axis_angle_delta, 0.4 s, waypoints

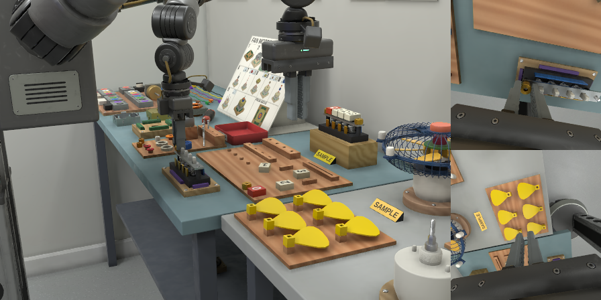R 450 -351 1073, 0 0 -100, -100 -7 0, 8. L 329 56 926, 0 1 -100, 2 -100 -1, 19. Base. Camera 69 -1175 1274, 28 92 -28, 95 -30 -3

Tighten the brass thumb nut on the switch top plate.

right position: 0.0 0.0 0.0; gripper: 0.9
left position: 0.0 0.1 -0.1; rotation: 0.00 0.01 -1.00 58.4; gripper: 0.0
base: 0.0 0.0 0.0
